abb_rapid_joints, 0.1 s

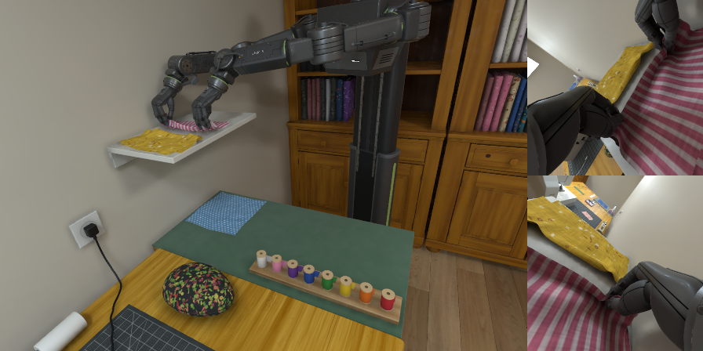R joints 74 27 -63 46 65 -52 2, 742 -243 423, 7 2 -100, 97 23 7, 0, tips 13 34 105, 18 42 106, 3 41 107, -11 38 102, -23 40 91. L joints 84 -8 -94 46 50 -64 67, 672 -93 424, 7 0 -100, -100 -2 -7, 0, tips 20 -46 99, 17 -52 107, 4 -32 101, -11 -39 102, -24 -40 92. Torso joints 937. Base. Camera 1018 740 673, -49 -74 -45, -81 59 -9
T_ROB_R: MoveAbsJ [73.6,27.1,-63.0,46.3,64.6,-52.2,2.3], vmax, fine, tool0;
T_ROB_R: g_MoveTo 0.0;
T_ROB_R: Set_thumb [12.5,33.6,104.6];
T_ROB_R: Set_index [18.1,42.3,105.6];
T_ROB_R: Set_middle [2.7,41.3,106.6];
T_ROB_R: Set_ring [-10.5,37.9,102.3];
T_ROB_R: Set_little [-22.8,40.2,91.4];
T_ROB_L: MoveAbsJ [84.3,-8.0,-93.6,46.4,50.5,-63.7,66.8], vmax, fine, tool0;
T_ROB_L: g_MoveTo 0.0;
T_ROB_L: Set_thumb [19.9,-46.2,99.1];
T_ROB_L: Set_index [17.3,-52.4,106.9];
T_ROB_L: Set_middle [4.2,-31.5,101.1];
T_ROB_L: Set_ring [-10.7,-38.7,102.4];
T_ROB_L: Set_little [-23.5,-40.4,91.9];
Set_torso [937.4];
Set_base [0.0,0.0,0.0];

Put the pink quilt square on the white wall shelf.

T_ROB_R: MoveAbsJ [73.5,27.5,-63.0,47.0,64.5,-52.3,2.7], vmax, fine, tool0;
T_ROB_R: Set_thumb [19.2,73.7,77.2];
T_ROB_R: Set_index [14.5,18.1,91.8];
T_ROB_R: Set_middle [5.0,26.2,97.4];
T_ROB_R: Set_little [-22.7,40.2,91.4];
T_ROB_L: MoveAbsJ [84.4,-7.9,-93.7,46.9,50.3,-63.9,67.1], vmax, fine, tool0;
T_ROB_L: Set_thumb [18.6,-68.4,82.8];
T_ROB_L: Set_index [16.3,-24.5,93.3];
T_ROB_L: Set_middle [4.2,-28.4,99.0];
T_ROB_L: Set_ring [-10.7,-38.6,102.4];
T_ROB_L: Set_little [-23.4,-40.3,91.9];
Set_base [0.3,0.2,0.0];
